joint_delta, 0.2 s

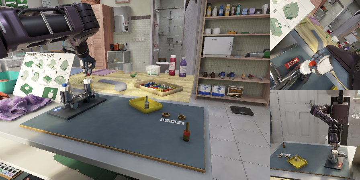R joints 102 19 -113 72 78 -50 53, 650 -36 973, 0 0 -100, 98 17 0, 13, tips 13 25 104, 21 50 105, 5 52 105, -8 35 48, -18 35 43. Torso joints 639. Base. Camera -88 -573 1155, 90 32 -30, 34 -94 -1

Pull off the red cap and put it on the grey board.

R501506501503502500495487t503528487i497486493m499486492r500500500l500500500 B500500500
